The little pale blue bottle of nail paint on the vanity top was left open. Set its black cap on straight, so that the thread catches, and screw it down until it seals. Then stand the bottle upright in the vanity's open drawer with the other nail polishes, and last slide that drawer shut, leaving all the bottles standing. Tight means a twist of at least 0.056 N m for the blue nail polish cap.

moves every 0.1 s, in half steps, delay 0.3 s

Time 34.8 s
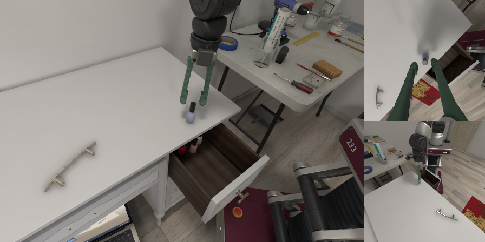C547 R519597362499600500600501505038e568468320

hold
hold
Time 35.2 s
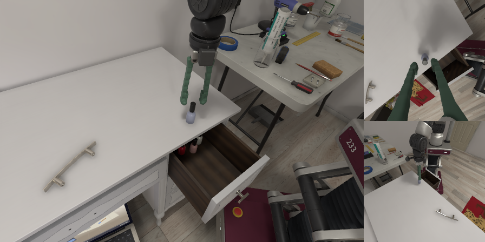C547 R519597362500600500599500514038e568468320

R506536501500492500492
R505536503500490500500
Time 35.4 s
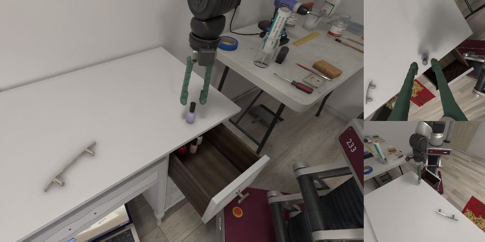C547 R519597362500600500599500514038e568468320

R503524499499490502500
R503512499499494502500
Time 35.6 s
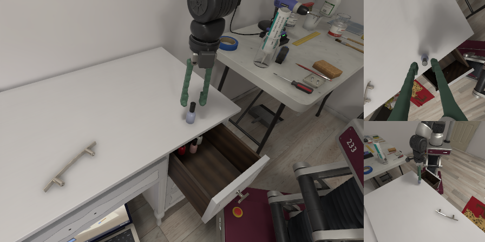C547 R519600362500600500599500516031e567469320

hold
hold
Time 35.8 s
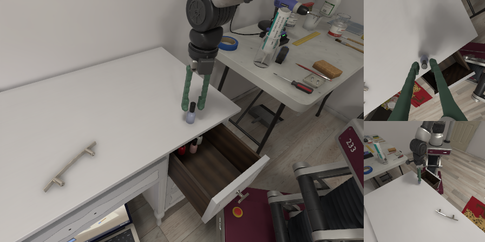C547 R519603362500600500598499520030e566471322

R503496499500500500470
hold
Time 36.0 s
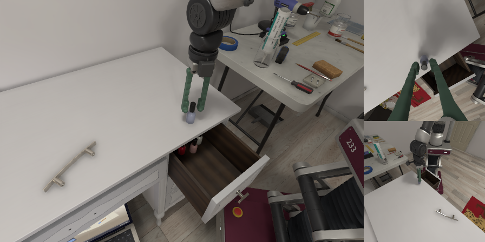C547 R519604363500600500598500522030e566472323

hold
hold
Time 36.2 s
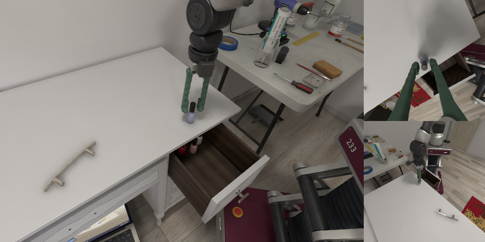C547 R519604362500600500598500522029e566472323

R503500499500502500500
R502502501500512500500
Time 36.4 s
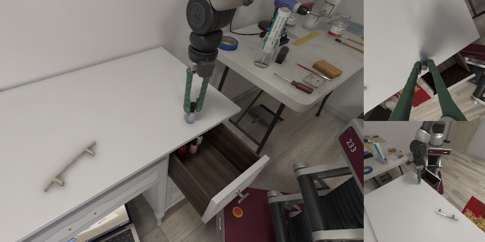C547 R519604362500600500598500522015e566472323

R502504501500528500500
R504508500500558500500e465540476
